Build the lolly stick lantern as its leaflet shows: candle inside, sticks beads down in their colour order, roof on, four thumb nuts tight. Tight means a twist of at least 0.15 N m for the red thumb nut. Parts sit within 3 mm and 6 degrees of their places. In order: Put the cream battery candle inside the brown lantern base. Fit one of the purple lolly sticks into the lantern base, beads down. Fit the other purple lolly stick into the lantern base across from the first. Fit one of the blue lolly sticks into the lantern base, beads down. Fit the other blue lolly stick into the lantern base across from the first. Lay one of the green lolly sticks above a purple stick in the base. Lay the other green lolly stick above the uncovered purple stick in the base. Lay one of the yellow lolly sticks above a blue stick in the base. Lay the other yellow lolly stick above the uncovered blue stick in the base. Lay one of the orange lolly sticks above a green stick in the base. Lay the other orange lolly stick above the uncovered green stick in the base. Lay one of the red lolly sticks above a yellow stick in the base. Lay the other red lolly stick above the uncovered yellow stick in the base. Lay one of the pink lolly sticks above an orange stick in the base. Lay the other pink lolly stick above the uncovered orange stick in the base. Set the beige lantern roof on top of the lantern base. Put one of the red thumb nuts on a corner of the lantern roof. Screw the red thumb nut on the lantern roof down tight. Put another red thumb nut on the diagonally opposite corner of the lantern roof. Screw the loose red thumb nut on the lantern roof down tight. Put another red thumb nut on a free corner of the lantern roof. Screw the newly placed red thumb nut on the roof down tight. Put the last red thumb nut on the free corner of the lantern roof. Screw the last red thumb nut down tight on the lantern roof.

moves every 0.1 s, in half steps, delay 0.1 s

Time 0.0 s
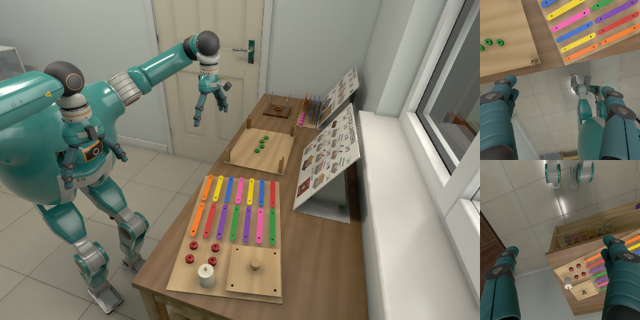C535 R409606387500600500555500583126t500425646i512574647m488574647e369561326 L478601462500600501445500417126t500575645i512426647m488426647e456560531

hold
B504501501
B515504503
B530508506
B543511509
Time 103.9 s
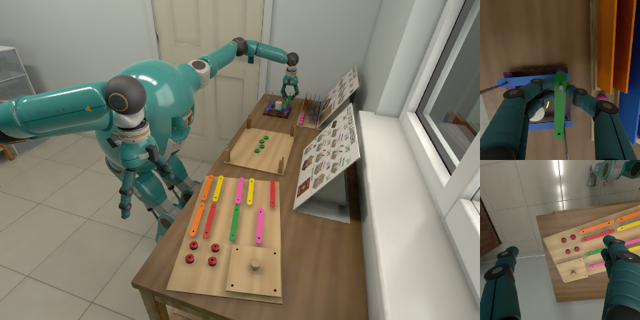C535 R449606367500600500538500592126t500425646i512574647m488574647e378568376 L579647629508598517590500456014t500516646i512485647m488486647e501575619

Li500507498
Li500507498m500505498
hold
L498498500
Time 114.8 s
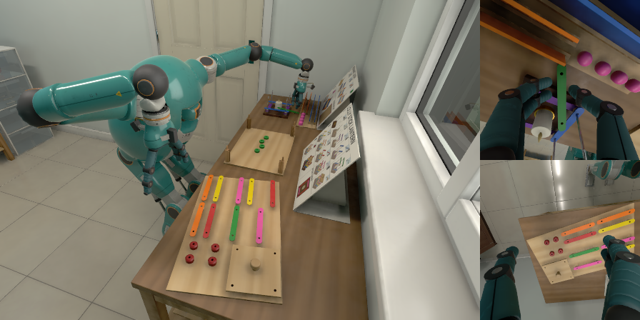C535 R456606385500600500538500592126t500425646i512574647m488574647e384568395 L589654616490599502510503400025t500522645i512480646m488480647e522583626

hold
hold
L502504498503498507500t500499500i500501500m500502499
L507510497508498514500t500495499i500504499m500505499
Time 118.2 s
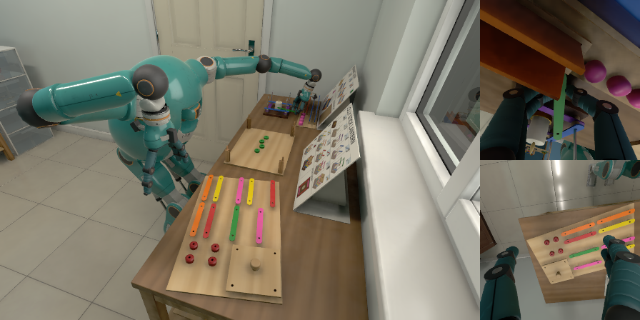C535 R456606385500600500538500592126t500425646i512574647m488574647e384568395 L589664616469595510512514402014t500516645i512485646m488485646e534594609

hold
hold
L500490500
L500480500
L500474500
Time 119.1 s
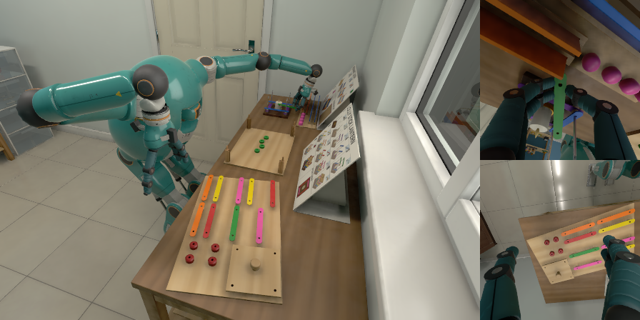C535 R456606385500600500538500592126t500425646i512574647m488574647e384568395 L590657616471595510513514402013t500516645i512485646m488485647e533590612

L498448502495500483500
L498448502493500482500
L498446500493500482500
L498448500494500480500
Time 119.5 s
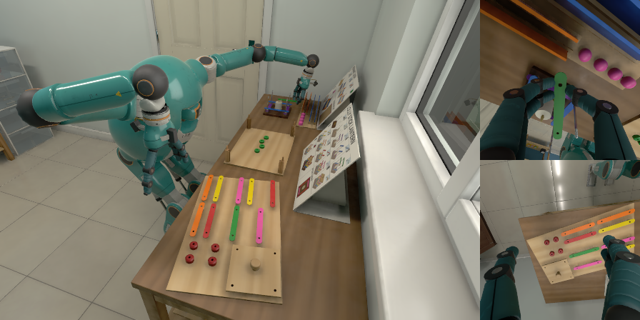C535 R456606385500600500538500592126t500425646i512574647m488574647e384568395 L589646616482598506514509401013t500516645i512485646m488485647e526582621

L498448502492498480500
L498456502493498482500
L498466500494500487500
L500482500
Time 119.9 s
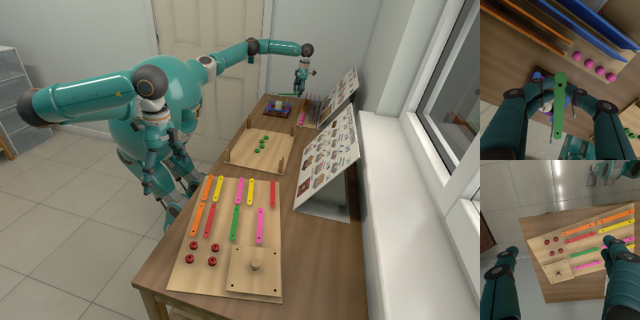C535 R456606385500600500538500592126t500425646i512574647m488574647e384568395 L589635616497600501515502401013t500516645i512485646m488485647e518576629

L500494500498500498500
hold
hold
hold
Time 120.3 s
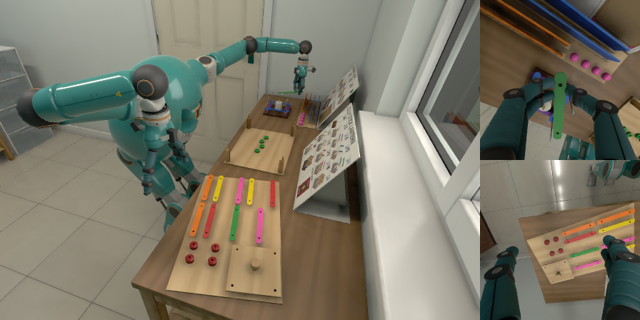C535 R456606385500600500538500592126t500425646i512574647m488574647e384568395 L589633616500600500515500401013t500516645i512485646m488485647e516576631

L497500504500488500500
L495502507502474500500
L494502509500466500500
L494502509500464500500
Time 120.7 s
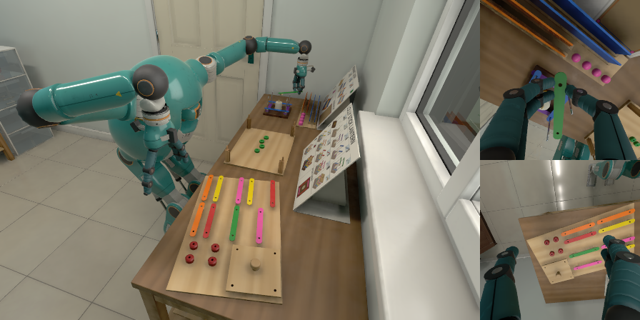C535 R456606385500600500538500592126t500425646i512574647m488574647e384568395 L589633616500600500521500402013t500516645i512485646m488485647e515575631

L494500511500462500500
L492500511500462500500
L492502511500462500500
L492502509500462502500
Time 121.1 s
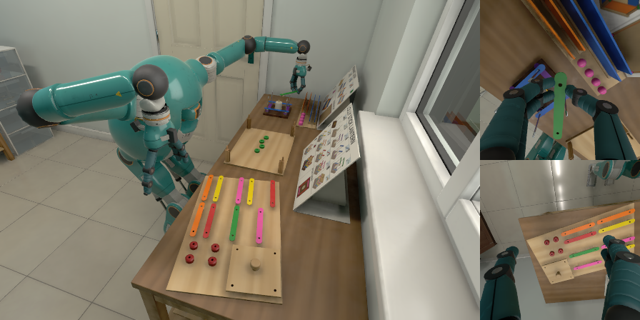C535 R456606385500600500538500592126t500425646i512574647m488574647e384568395 L587633619500600500551500414013t500516645i512485646m488485647e513575633

L494502509500462502500
L494502509500462500500
L492500511500464500500
L492500511500462500500
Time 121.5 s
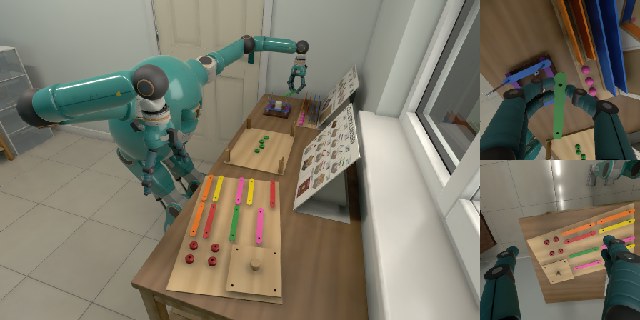C535 R456606385500600500538500592126t500425646i512574647m488574647e384568395 L586633621500600500574500432013t500516645i512485646m488485647e512575634

L494502511500462500500
L494502509500464500500
L492502509500466500500
L493500507500470500500
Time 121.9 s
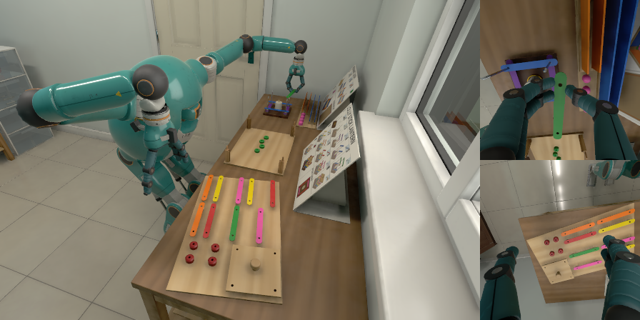C535 R456606385500600500538500592126t500425646i512574647m488574647e384568395 L584634623500600500590500456013t500516645i512485646m488485647e510574635

L497500506500482500500
hold
hold
hold
